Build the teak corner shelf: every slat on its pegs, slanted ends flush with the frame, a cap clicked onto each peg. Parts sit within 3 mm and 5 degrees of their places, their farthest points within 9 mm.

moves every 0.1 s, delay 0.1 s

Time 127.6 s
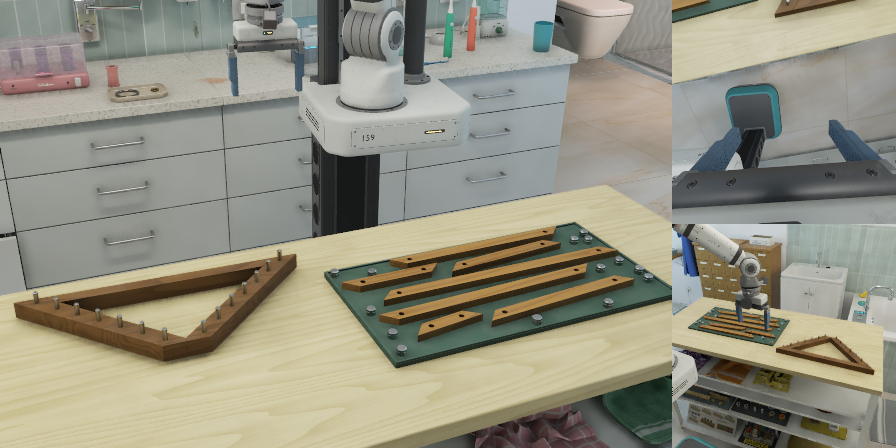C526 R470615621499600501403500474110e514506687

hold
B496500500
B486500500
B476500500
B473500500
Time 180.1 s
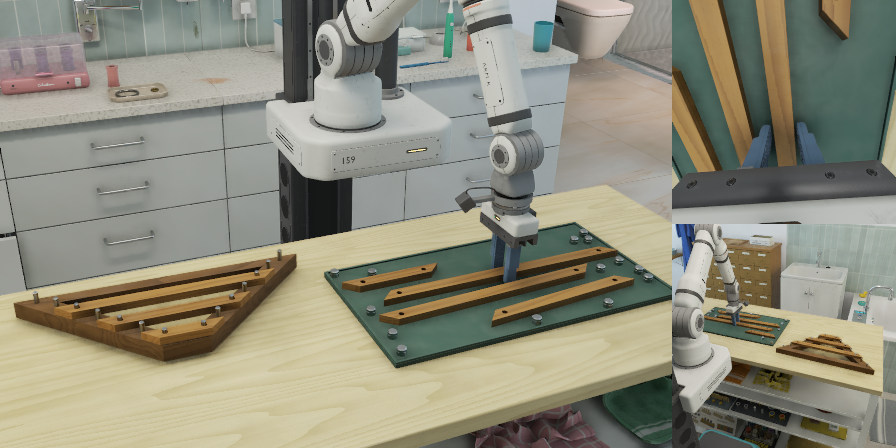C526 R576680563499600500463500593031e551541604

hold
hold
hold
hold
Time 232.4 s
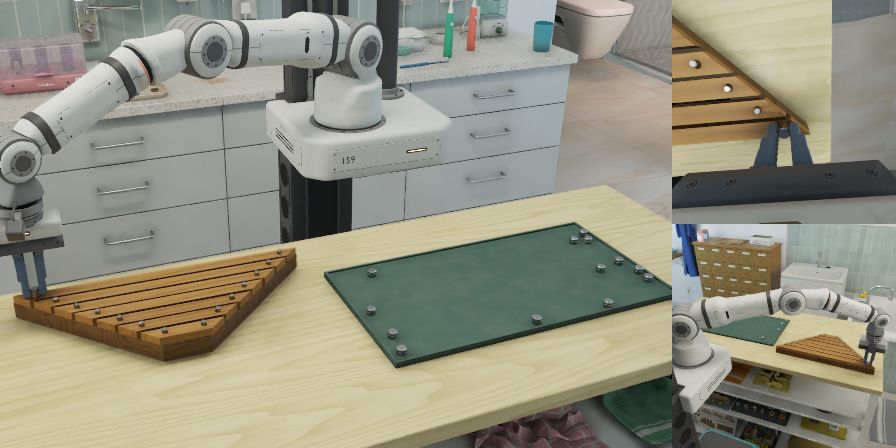C526 R381670532499600501406500465016e442586597

R500500500
hold
R500499500
R503492500
R509484500
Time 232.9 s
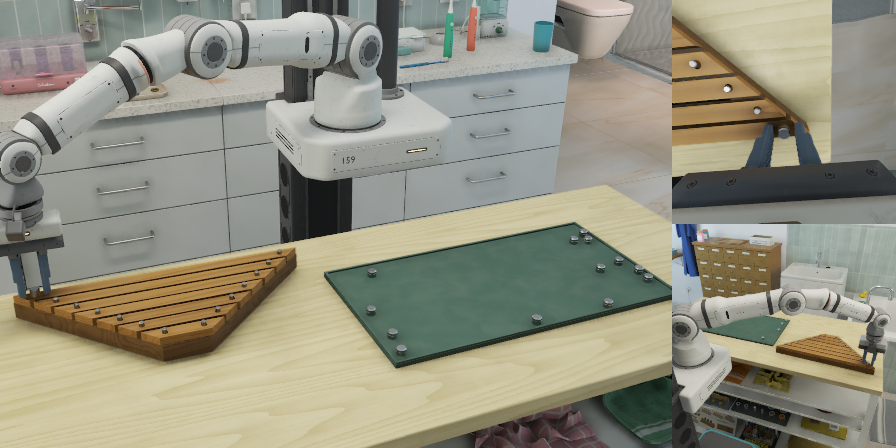C526 R381670532499600501406500465026e442586597

R523478500
R538479501
R549482501
R554486502
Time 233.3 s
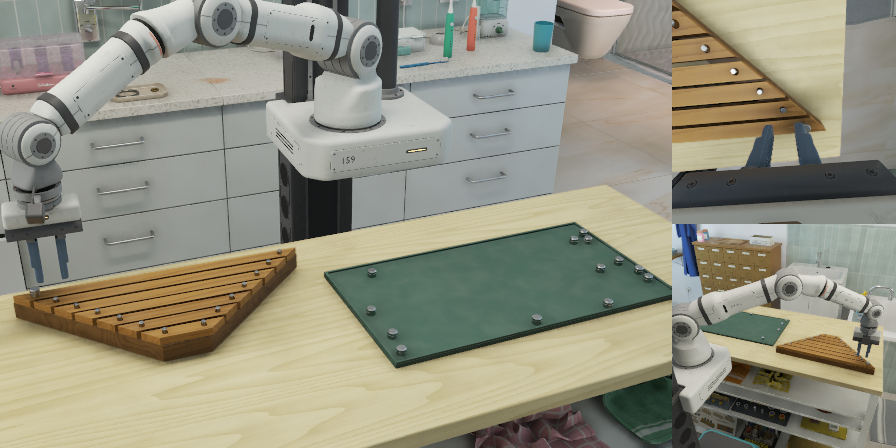C526 R392663531499600501406499465026e447573598

R557490502
R558492501
R558494501
R558495501
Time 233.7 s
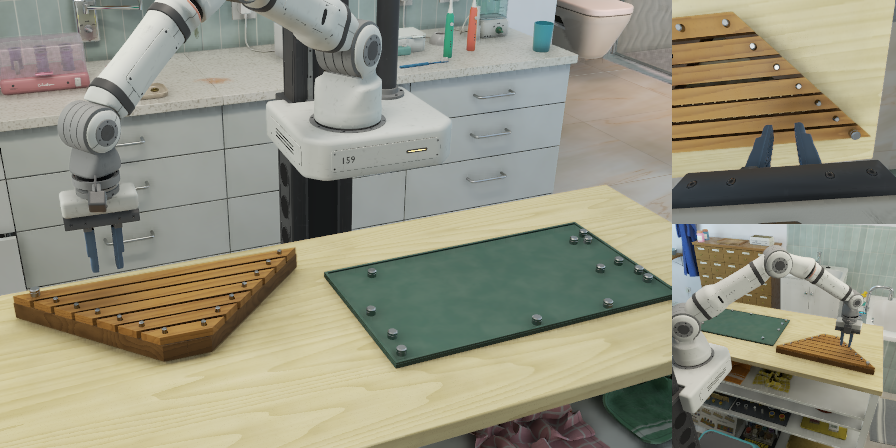C526 R414659532499600501406499465026e459555598

R558496502
R558497501
R557498501
R557500501
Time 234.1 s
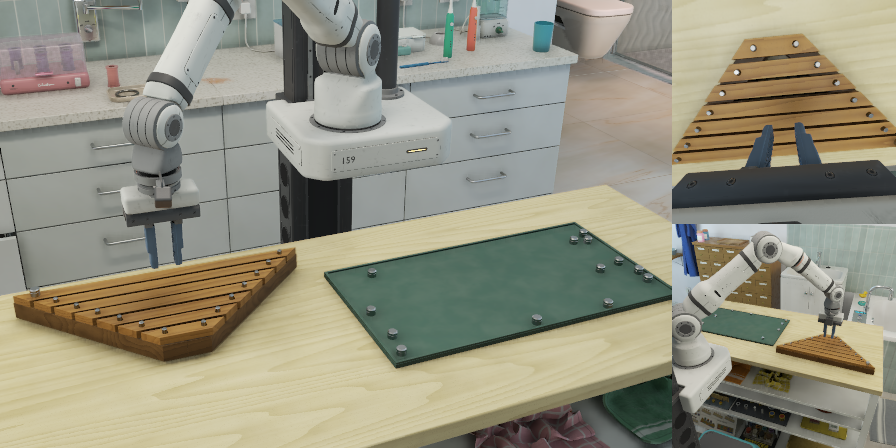C526 R438657532499600501406499465026e471544599

R558501501
R558501501
R558502501
R558503502
